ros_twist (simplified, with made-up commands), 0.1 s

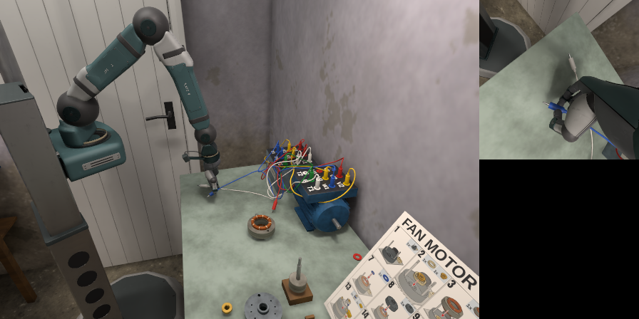R 366 -261 38, -20 -59 -78, 43 66 -61, 0, tips 18 36 105, 19 57 107, 6 45 63. Base. Camera -112 -967 657, 56 67 -49, 75 -66 -3

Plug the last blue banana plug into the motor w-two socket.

twist: {linear: {x: -0.121, y: 0.031, z: -0.001}, angular: {x: 0.10, y: 0.14, z: -0.10}}
gripper: {position: 0.000}
thumb: {thumb_x: 0.000, thumb_y: 0.000, thumb_z: 0.000}
index: {index_x: 0.000, index_y: 0.000, index_z: 0.000}
middle: {middle_x: 0.000, middle_y: 0.000, middle_z: 0.000}
cmd_vel: {linear: {x: 0.000, y: 0.000}, angular: {z: 0.00}}
